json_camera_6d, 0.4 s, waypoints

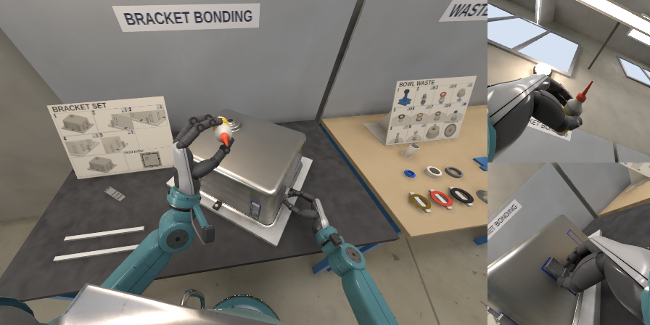R 155 123 591, -87 -32 38, 49 -64 59, 21, tips 15 28 124, 21 64 126, 4 65 125. L -45 -60 346, 71 -66 25, 49 72 49, 30, tips 16 -23 124, 21 -67 125, 4 -68 126. Base. Head 10 48. Camera 1387, 0 -67 -74
{"right": {"position": [0.155, 0.123, 0.591], "rotation": [-0.057, -0.698, -0.714, 0.493, -0.642, 0.587], "gripper": 0.021, "thumb": [0.015, 0.028, 0.124], "index": [0.021, 0.064, 0.126], "middle": [0.004, 0.065, 0.125]}, "left": {"position": [-0.045, -0.060, 0.346], "rotation": [0.500, 0.232, -0.834, 0.491, 0.717, 0.494], "gripper": 0.030, "thumb": [0.016, -0.023, 0.124], "index": [0.021, -0.067, 0.125], "middle": [0.004, -0.068, 0.126]}, "base": [0.000, 0.000, 0.000], "head": [0.173, 0.838]}

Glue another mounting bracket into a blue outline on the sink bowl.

{"right": {"position": [0.151, 0.121, 0.592], "rotation": [-0.057, -0.698, -0.714, 0.493, -0.642, 0.588], "gripper": 0.007, "thumb": [0.016, 0.041, 0.121], "index": [0.020, 0.056, 0.123], "middle": [0.004, 0.060, 0.124]}, "left": {"position": [-0.046, -0.060, 0.345], "rotation": [0.500, 0.232, -0.834, 0.491, 0.717, 0.494], "gripper": 0.016, "thumb": [0.015, -0.032, 0.123], "index": [0.021, -0.062, 0.124], "middle": [0.004, -0.065, 0.125]}, "base": [-0.001, 0.000, 0.000], "head": [0.156, 0.839]}
